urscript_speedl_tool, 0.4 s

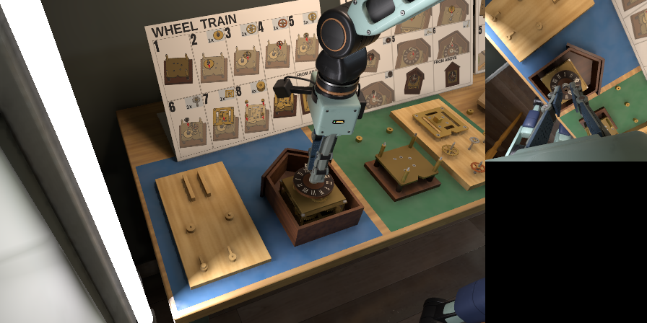R 150 530 506, 0 100 1, -5 -1 100, 21. Camera 1511, 1 72 70, 100 -2 0

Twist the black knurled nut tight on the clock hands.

speedl(in_tool([-0.001, 0.004, -0.003, 0.00, 0.01, -0.89]), a=5)
rq_move(216)
